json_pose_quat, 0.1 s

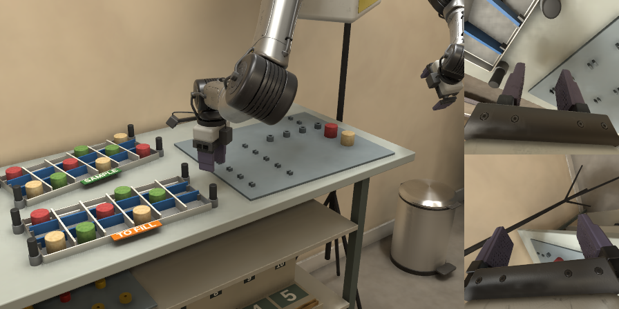R -250 -230 159, 37 -62 -69, -49 50 -71, 94. L 190 320 77, 0 0 -100, -2 -100 0, 46. Base. Camera -371 1382 644, 39 -82 -42, -90 -43 0
{"right": {"position": [-0.250, -0.230, 0.159], "rotation": [0.072, -0.316, 0.864, -0.386], "gripper": 0.094}, "left": {"position": [0.190, 0.320, 0.077], "rotation": [0.001, -1.000, 0.010, -0.002], "gripper": 0.046}, "base": [0.000, 0.000, 0.000]}

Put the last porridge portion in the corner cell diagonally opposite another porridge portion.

{"right": {"position": [-0.250, -0.231, 0.159]}, "left": {"position": [0.158, 0.264, 0.077], "rotation": [0.000, -1.000, 0.010, -0.001]}}
